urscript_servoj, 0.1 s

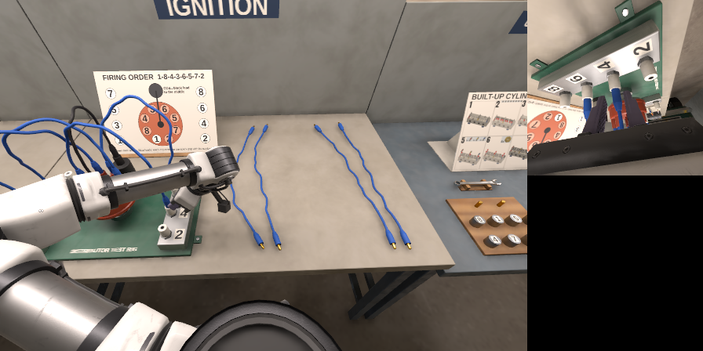R joints -74 102 102 129 -60 -100 -130, 644 221 119, 17 64 -75, -97 26 0, 28. Torso joints 662. Base. Head -2 47. Camera 250 -2 633, 68 -2 -73, -3 -100 0
servoj([-1.2921, 1.7807, 1.7862, 2.2433, -1.0445, -1.7471, -2.2711])
rq_move(189)
set_torso([0.662])
set_base([0.000, 0.000, 0.0000])
set_head([-0.0291, 0.8208])

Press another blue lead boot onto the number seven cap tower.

servoj([-1.2801, 1.7833, 1.6869, 2.2515, -1.2022, -1.7496, -2.2030])
set_base([0.000, 0.000, -0.0001])
